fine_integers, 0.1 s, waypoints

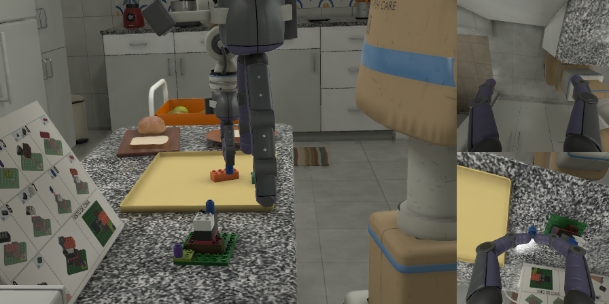R 326 -237 129, 0 0 -100, -3 100 0, 4, tips 0 -11 130, 0 9 131. L 335 424 323, 0 0 -100, 0 -100 0, 126, tips 0 75 146, 0 -74 147. Base. Camera 383 944 473, -5 -96 -26, -100 6 -4
32622,-23725,12908,482,-31408,49,363,0,-1109,13021,0,914,13077,33475,42447,32333,31404,-15,-25,12610,0,7452,14604,0,-7406,14655,0,0,0

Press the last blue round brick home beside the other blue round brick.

36478,-17362,14186,-2072,-31352,-63,0,0,-528,12691,0,12,12556,33439,42529,32312,31395,-14,-17,12610,0,7452,14604,0,-7406,14654,1,61,3
